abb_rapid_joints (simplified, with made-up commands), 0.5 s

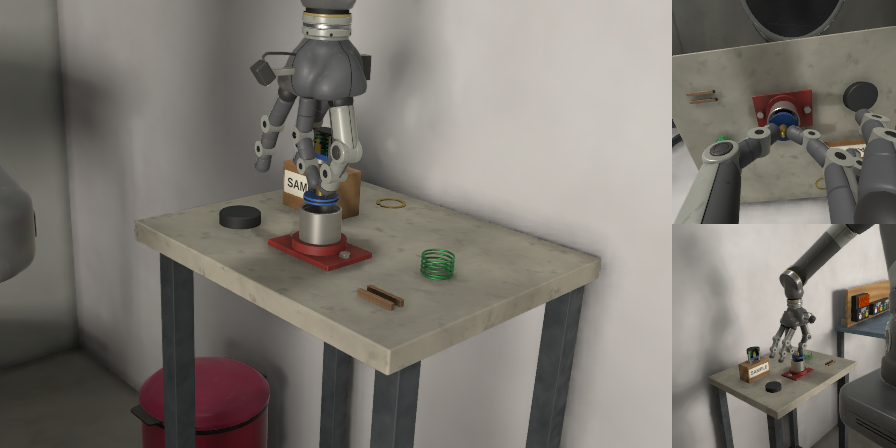R joints 47 26 54 115 -43 61 -86, 531 -16 904, 0 0 -100, 0 100 0, 7, tips 0 -17 176, 30 100 173, 0 13 178, -30 100 173. Torso joints 667. Base. Camera -20 -857 1187, 54 78 -33, 83 -55 4
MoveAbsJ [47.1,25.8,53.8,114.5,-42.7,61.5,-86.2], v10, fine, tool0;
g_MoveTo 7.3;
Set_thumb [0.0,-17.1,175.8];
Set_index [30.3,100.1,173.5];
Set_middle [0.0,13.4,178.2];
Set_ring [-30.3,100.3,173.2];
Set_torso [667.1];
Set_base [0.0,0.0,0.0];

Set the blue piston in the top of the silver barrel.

MoveAbsJ [46.5,26.6,53.2,114.4,-43.2,60.9,-85.7], v10, fine, tool0;
g_MoveTo 0.0;
Set_thumb [0.0,-11.6,174.0];
Set_index [30.3,100.7,173.5];
Set_middle [0.0,4.8,175.2];
Set_ring [-30.3,100.1,173.3];
